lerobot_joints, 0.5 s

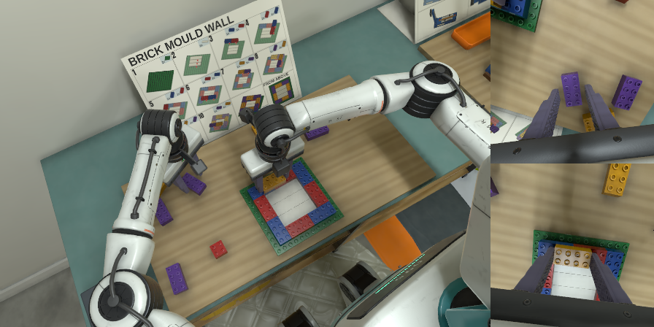R joints 87 10 -86 85 -94 93 -101, 457 6 66, 1 0 -100, -9 -100 0, 62. L joints 90 25 -91 65 90 -89 -117, 579 172 61, 0 0 -100, -38 92 0, 45. Torso joints 320. Base. Camera 206 196 834, 39 -19 -90, -56 -83 -6
{"right_j1.pos": 86.7, "right_j2.pos": 10.2, "right_j3.pos": -85.8, "right_j4.pos": 84.9, "right_j5.pos": -93.9, "right_j6.pos": 93.4, "right_j7.pos": -100.5, "right_grip.pos": 49, "left_j1.pos": 89.7, "left_j2.pos": 24.8, "left_j3.pos": -90.6, "left_j4.pos": 65.4, "left_j5.pos": 90.1, "left_j6.pos": -89.2, "left_j7.pos": -116.9, "left_grip.pos": 35, "t1.pos": 319.9, "forward.pos": 0.0, "left.pos": 0.0, "turn_left.pos": 0.0}

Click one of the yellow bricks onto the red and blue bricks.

{"right_j1.pos": 86.9, "right_j2.pos": 10.3, "right_j3.pos": -85.7, "right_j4.pos": 85.5, "right_j5.pos": -93.4, "right_j6.pos": 93.6, "right_j7.pos": -100.2, "right_grip.pos": 41, "left_j1.pos": 88.5, "left_j2.pos": 24.9, "left_j3.pos": -90.8, "left_j4.pos": 65.6, "left_j5.pos": 89.4, "left_j6.pos": -88.2, "left_j7.pos": -116.8, "left_grip.pos": 35, "t1.pos": 318.5, "forward.pos": -0.1, "left.pos": 0.2, "turn_left.pos": 0.0}
